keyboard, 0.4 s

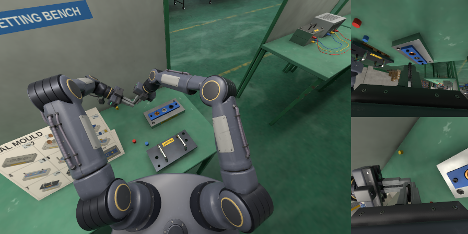R -227 561 510, -66 75 0, 75 66 -1, 5. L -255 581 505, 75 66 -1, 1 0 100, 5. Base. Head 0 54. Camera 731, 0 82 58, 100 0 0

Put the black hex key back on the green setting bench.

R> z20 L> x5
